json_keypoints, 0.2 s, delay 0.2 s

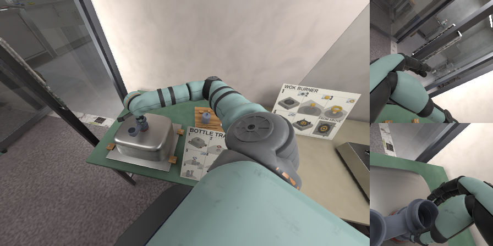R 520 -209 221, 0 0 -100, 94 -34 0, 54, tips 12 6 105, 18 71 105, 2 74 106. L 480 149 432, 43 -90 10, -88 -39 27, 81, tips 13 10 103, 18 -89 104, 3 -89 105. Base. Head -46 49. Camera 73 -56 709, 42 -47 -78, -72 -70 4
{"right": {"points": [519.9, -208.2, 340.6, 485.1, -195.8, 220.5, 555.1, -221.3, 220.8], "thumb": [11.6, 5.5, 104.6], "index": [17.9, 71.1, 105.4], "middle": [2.2, 74.1, 106.0]}, "left": {"points": [428.9, 257.3, 420.5, 436.0, 129.8, 445.7, 524.6, 169.0, 418.5], "thumb": [12.7, 10.3, 103.3], "index": [17.8, -89.0, 104.3], "middle": [3.4, -89.5, 105.3]}, "base": [0.0, 0.0, 0.000], "head": [-0.802, 0.853]}

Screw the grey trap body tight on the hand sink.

{"right": {"points": [519.7, -208.2, 340.0, 481.0, -202.0, 219.9, 558.7, -215.0, 220.1], "thumb": [12.6, 3.5, 104.6], "index": [17.9, 75.1, 105.4], "middle": [3.0, 74.4, 105.2]}, "left": {"points": [429.0, 257.6, 420.4, 436.0, 130.2, 445.6, 524.6, 169.4, 418.5]}, "base": [0.0, -0.1, 0.000], "head": [-0.801, 0.852]}
